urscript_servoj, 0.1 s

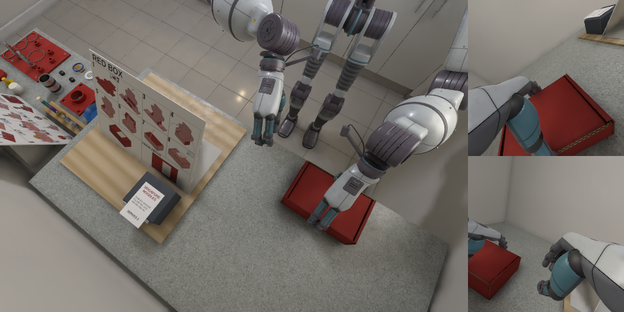R joints 50 46 -57 118 20 -64 71, 667 -90 1023, 25 27 -93, 97 -2 26, 35, tips 22 31 153, 30 86 155, 6 86 155. L joints 34 21 -26 96 18 -76 20, 735 140 907, 1 0 -100, -99 14 -1, 119, tips 21 26 144, 30 -141 146, 6 -139 148. Torso joints 569. Base. Camera 984 -33 1620, -32 -19 -93, -46 89 -2
servoj([0.8658, 0.8000, -1.0017, 2.0678, 0.3483, -1.1089, 1.2474]) # right
rq_move(181) # right
set_thumb([0.022, 0.031, 0.153]) # right
set_index([0.030, 0.086, 0.155]) # right
set_middle([0.006, 0.086, 0.155]) # right
servoj([0.6009, 0.3581, -0.4570, 1.6764, 0.3223, -1.3300, 0.3508]) # left
rq_move(0) # left
set_thumb([0.021, 0.026, 0.144]) # left
set_index([0.030, -0.141, 0.146]) # left
set_middle([0.006, -0.139, 0.148]) # left
set_torso([0.569])
set_base([0.000, 0.000, 0.0000])

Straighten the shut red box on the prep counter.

servoj([0.8670, 0.7997, -1.0013, 2.0680, 0.3484, -1.1096, 1.2471]) # right
rq_move(180) # right
set_thumb([0.022, 0.030, 0.153]) # right
set_index([0.030, 0.085, 0.155]) # right
set_middle([0.006, 0.085, 0.155]) # right
servoj([0.6094, 0.3693, -0.4624, 1.6664, 0.3663, -1.3185, 0.3008]) # left
set_thumb([0.021, 0.017, 0.147]) # left
set_index([0.030, -0.130, 0.151]) # left
set_middle([0.006, -0.135, 0.150]) # left
set_base([0.000, 0.000, 0.0002])
